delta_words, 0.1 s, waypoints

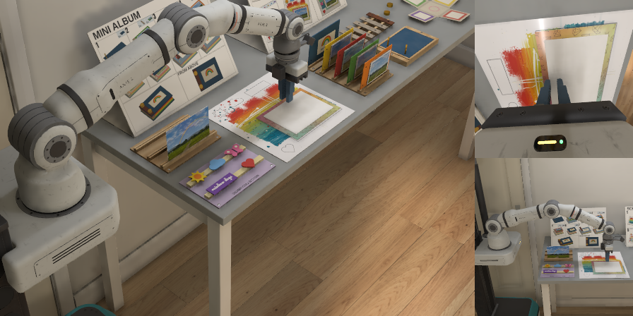R 150 1248 1763, 3 100 -3, 74 -5 -67, 13. Base. Camera 1286, 1 64 77, 100 -1 0

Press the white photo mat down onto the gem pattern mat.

R right 30 near 25 tipaway 1 tipleft 1 close 13 B500500500
